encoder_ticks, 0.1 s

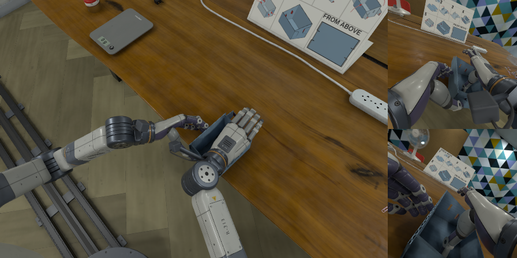R joints 62 22 -71 94 4 -61 76, 690 0 39, 50 19 -84, 85 4 52, 96, tips 14 -37 105, 21 129 107, 4 130 108, -13 130 105, -31 125 83. L joints 29 24 -29 114 28 -63 80, 596 49 59, 25 -78 -58, -95 -31 0, 81, tips 14 2 124, 21 -94 125, 4 -94 125, -12 -95 122, -28 -96 107. Torso joints 506. Camera 394 -230 758, 28 40 -87, 72 -69 -9
2750,2303,1236,3115,2094,1356,2913,96,14,-37,105,21,129,107,4,130,108,-13,130,105,-31,125,83,2382,2322,1719,3348,2361,1331,2958,81,14,2,124,21,-94,125,4,-94,125,-12,-95,122,-28,-96,107,506

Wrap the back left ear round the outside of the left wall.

2733,2304,1230,3111,2053,1370,2933,96,15,-42,101,21,129,107,4,131,108,-13,131,105,-30,125,84,2389,2315,1717,3335,2358,1333,2958,79,16,1,124,22,-93,125,4,-95,125,-12,-95,122,-28,-97,107,505
